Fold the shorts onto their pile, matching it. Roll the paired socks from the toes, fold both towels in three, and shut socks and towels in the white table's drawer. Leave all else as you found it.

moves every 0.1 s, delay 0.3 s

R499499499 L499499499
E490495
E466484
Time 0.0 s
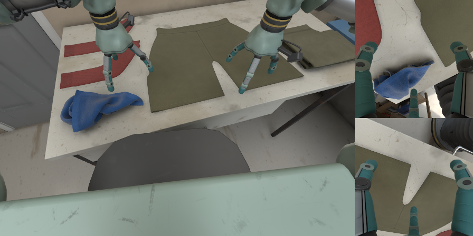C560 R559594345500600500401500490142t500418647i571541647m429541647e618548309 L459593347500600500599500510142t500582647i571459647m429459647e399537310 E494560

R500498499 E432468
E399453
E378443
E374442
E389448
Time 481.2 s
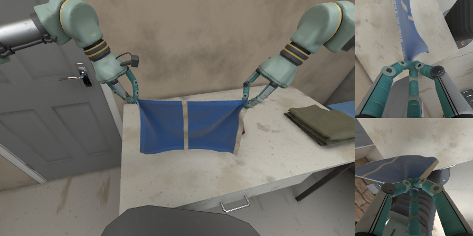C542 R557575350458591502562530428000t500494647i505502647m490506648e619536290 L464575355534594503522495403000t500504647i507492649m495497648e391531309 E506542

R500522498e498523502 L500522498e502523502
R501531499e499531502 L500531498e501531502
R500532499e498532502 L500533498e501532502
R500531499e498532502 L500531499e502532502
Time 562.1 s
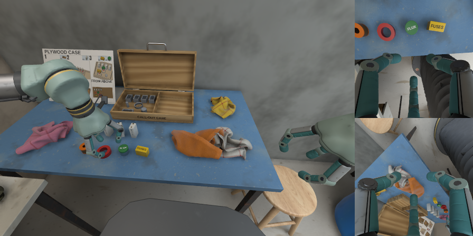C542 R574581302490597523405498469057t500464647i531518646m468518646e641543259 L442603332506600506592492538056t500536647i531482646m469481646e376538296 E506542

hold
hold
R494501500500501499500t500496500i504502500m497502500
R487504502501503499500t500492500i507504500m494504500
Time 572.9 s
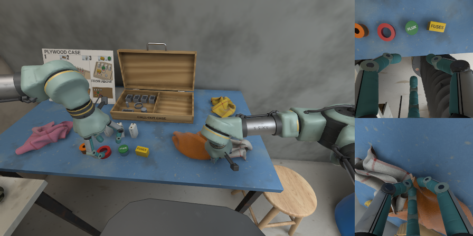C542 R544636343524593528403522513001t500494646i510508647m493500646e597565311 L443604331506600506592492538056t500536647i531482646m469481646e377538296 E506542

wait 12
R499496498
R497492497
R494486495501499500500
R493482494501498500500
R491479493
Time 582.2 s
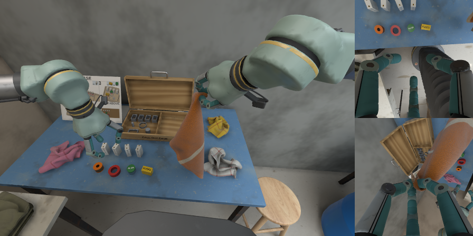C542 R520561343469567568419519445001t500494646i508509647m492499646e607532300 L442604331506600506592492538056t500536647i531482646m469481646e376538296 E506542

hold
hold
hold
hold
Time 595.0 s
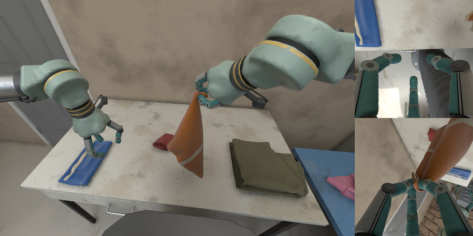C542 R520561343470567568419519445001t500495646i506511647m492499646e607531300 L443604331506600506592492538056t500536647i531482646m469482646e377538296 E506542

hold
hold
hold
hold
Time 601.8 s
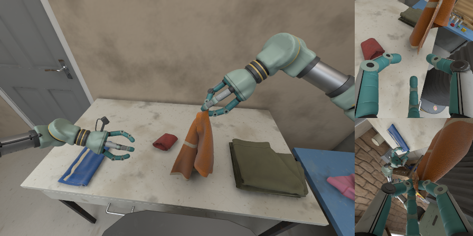C542 R524576343427567489532519407001t500495646i504511647m492499646e613557300 L454626343588547506540432438056t500536647i531482646m469482646e368571284 E506542

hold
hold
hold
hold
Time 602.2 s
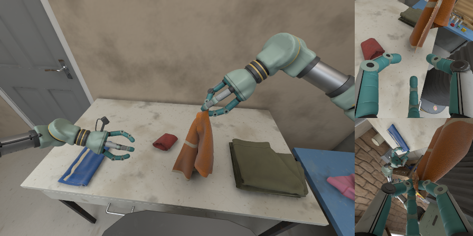C542 R524576343427567489532519407001t500495646i504511647m492499646e613557300 L454626343588547506540432438056t500536647i531482646m469482646e368571284 E506542

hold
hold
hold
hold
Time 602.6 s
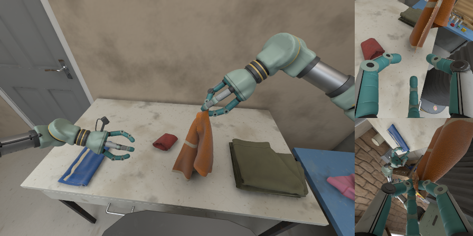C542 R524576343427567489532519407001t500495646i504511647m492499646e613557300 L454626343588547506540432438056t500536647i531482646m469482646e368571284 E506542

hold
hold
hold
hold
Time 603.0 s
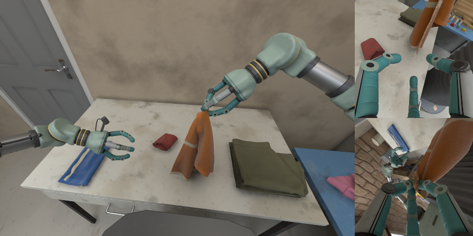C542 R524576343427567489532519407001t500495646i504511647m492499646e613557300 L454626343588547506540432438056t500536647i531482646m469482646e368571284 E506542

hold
L504499498501501498500
L508499498501501495500
L513500496501502491500
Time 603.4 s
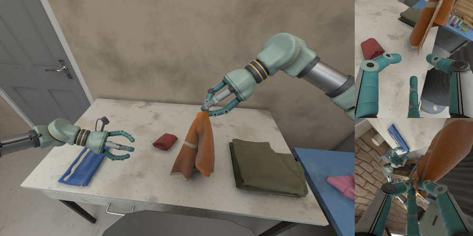C542 R524576343427567489532519407001t500495646i504511647m492499646e613557300 L454626343588547506540432438056t500536647i531482646m469482646e368571284 E506542

L516500496501502488500
L519500495500502485500e509518509
L521500494500502484500
L523500494500503482500
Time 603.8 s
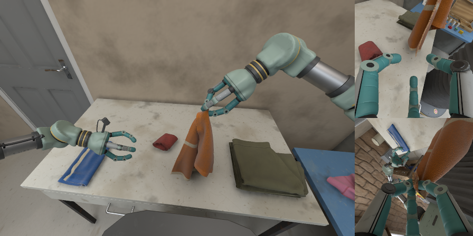C542 R524576343427567489532519407001t500495646i504511647m492499646e613557300 L457626343592540504534430437056t500536647i531482646m469482646e369574285 E506542

L524500494501503482500e514533507
L525500494501503482500e515539503
L524500494501503482500e517544500
L522500494501502483500e518545497
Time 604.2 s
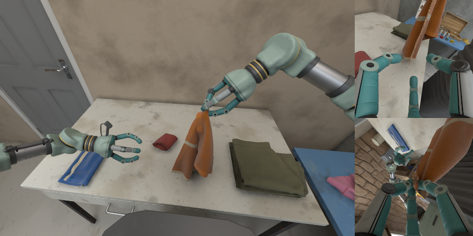C542 R524576343427567489532519407001t500495646i504511647m492499646e613557300 L464626341597523501519425437056t500536647i531482646m469482646e372581287 E506542

L519500494501502485500e519545495
L516500495500501488500e517539494
L512500496500501491500e515532495
L508500497500501494500
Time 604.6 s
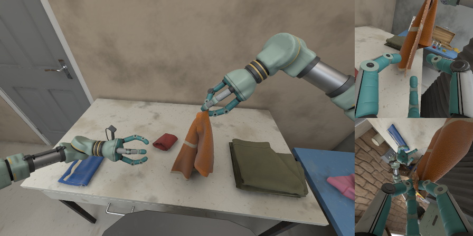C542 R524576343427567489532519407001t500495646i504511647m492499646e613557300 L471626340600505499503423436056t500536647i531482646m469482646e376594286 E506542

hold
L502499498
hold
hold
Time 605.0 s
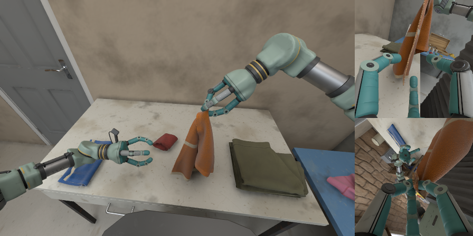C542 R524576343427567489532519407001t500495646i504511647m492499646e613557300 L473626339600497498496423436056t500536647i531482646m469482646e379601285 E506542

hold
hold
hold
hold
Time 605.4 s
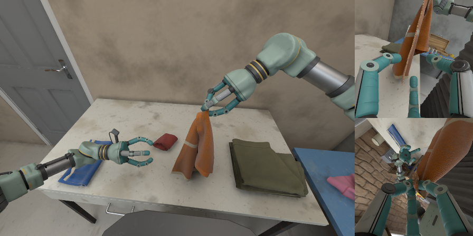C542 R524576343427567489532519407001t500495646i504511647m492499646e613557300 L474626339600496497496423436056t500536647i531482646m469482646e380602285 E506542

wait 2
L502502499499501503500t500502500i502499500m498500500
L503507499498501507500e503500505
L504512500497502511500e504500507
L505516500497503514500
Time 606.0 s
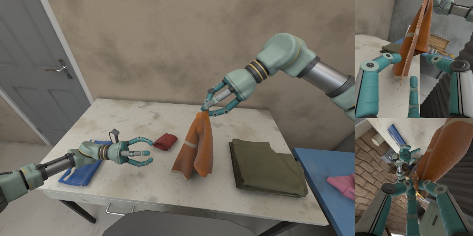C542 R524576343427567489532519407001t500495646i504511647m492499646e613557300 L474626339600497497496423436056t500536647i531482646m469482646e380601285 E506542

L506518501496504516500
L508521500496505517500
L509523501495505519500
L510524500495505519500
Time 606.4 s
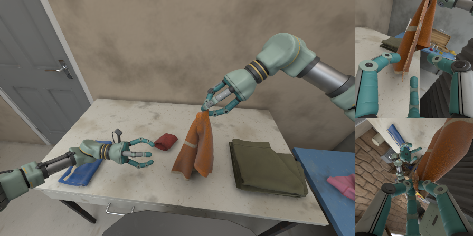C542 R524576343427567489532519407001t500495646i504511647m492499646e613557300 L475630339600507495503422438060t500538647i533481646m467482646e380600287 E506542

L510525500495504520500
L511525500495504519500
L512525500496504519500
L512524500496504517500
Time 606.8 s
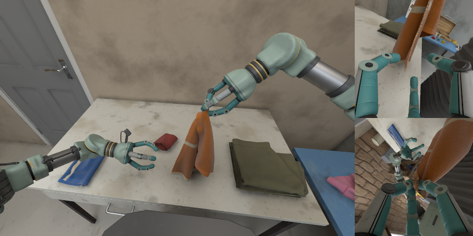C542 R524576343427567489532519407001t500495646i504511647m492499646e613557300 L477637339597523489513420441060t500538647i533481646m467481646e382598291 E506542

L512523500497504516500
L512522499497503513500
L512520499498503510500
L513517498498502507500
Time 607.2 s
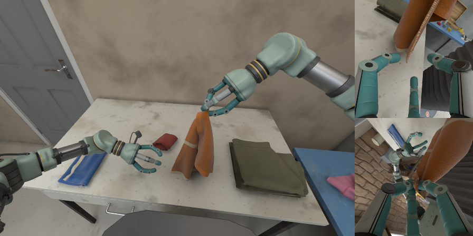C542 R524576343427567489532519407001t500495646i504511647m492499646e613557300 L481647339589543483527421444060t500538647i533481646m467482646e387596299 E506542

L513515498
L514513497
L515512496
L517511495
